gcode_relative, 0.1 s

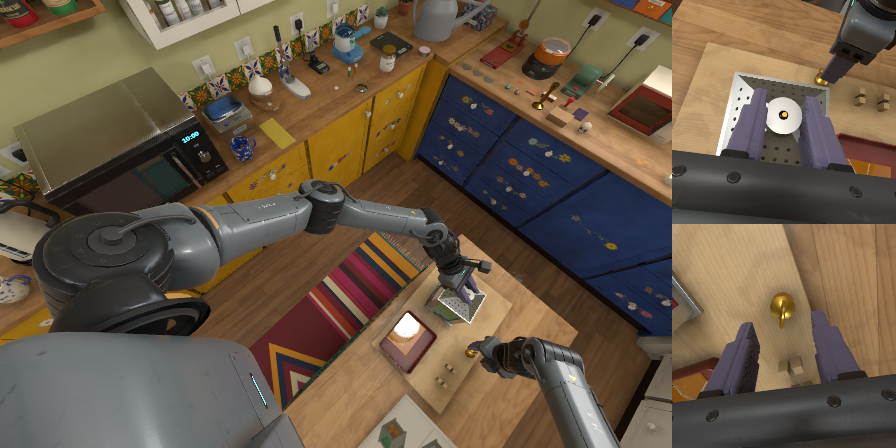R 537 -236 83, 0 0 -100, -1 -100 0, 48. L 590 -74 198, 18 -74 -64, -97 -24 0, 31. Base. Camera 195 50 958, 25 35 -90, 81 -58 0

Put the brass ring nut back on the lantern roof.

T2 G91 G1 X0.1 Y0.1 Z-2.4 A0.0 B0.0 C0.0 S0.0
